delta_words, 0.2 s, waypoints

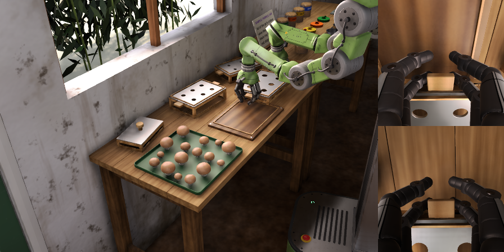R 409 900 1876, 17 96 22, 79 0 -61, 23, tips 18 -19 147, 18 19 146, -18 20 147, -18 -20 147. L 218 904 1623, 0 100 1, -79 0 61, 22, tips 18 19 146, 18 -19 147, -18 -20 147, -18 20 147. Base. Camera 960, -3 54 84, 100 5 0

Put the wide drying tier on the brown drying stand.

R left 35 down 1 near 44 tipnear 1 close 1t500500500i500500500m500497499r500503499 L left 33 down 1 near 44 ccw 1 close 1t500501500i500500500m500503499r500497499 B500500500
